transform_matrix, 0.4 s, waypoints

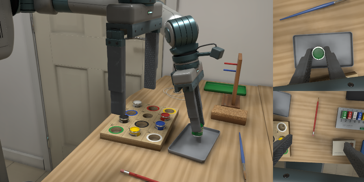R 707 -102 216, 0 0 -100, 0 -100 0, 128. L 789 132 54, 26 0 -97, 0 -100 0, 31. Camera 905 -518 403, -40 84 -37, 90 43 1
right matrix: 1.000 -0.001 -0.002 0.707 -0.001 -1.000 -0.002 -0.102 -0.002 0.002 -1.000 0.216; gripper: 0.128
left matrix: 0.966 0.001 0.258 0.789 0.001 -1.000 0.000 0.132 0.258 0.000 -0.966 0.054; gripper: 0.031

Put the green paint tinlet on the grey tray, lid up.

right matrix: 1.000 -0.001 -0.001 0.708 -0.001 -1.000 -0.001 -0.102 -0.001 0.001 -1.000 0.215
left matrix: 0.966 0.001 0.258 0.790 0.001 -1.000 0.000 0.132 0.258 0.000 -0.966 0.044; gripper: 0.021
